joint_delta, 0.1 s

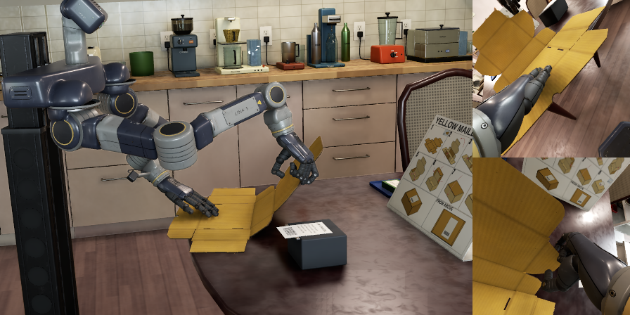R joints 22 87 -72 63 64 -90 46, 616 -136 887, -29 4 -96, 95 -14 -29, 27, tips 16 18 106, 16 76 108, 6 44 74, -10 40 66, -21 39 60. L joints 39 50 -127 131 -7 -89 83, 298 21 726, 13 -5 -99, -93 34 -14, 30, tips 56 -104 75, 27 -143 97, 4 -154 102, -18 -145 97, -39 -121 88. Torso joints 443. Base. Camera 601 -1784 1368, -7 97 -24, 100 7 -4

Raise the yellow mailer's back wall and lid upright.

R520522503547525472524499t500500500i500498499m500500500r500500500l500500500 L500499522493544502482485t500500500i500500500m500516515r500500500l499498497 T498 B500500500
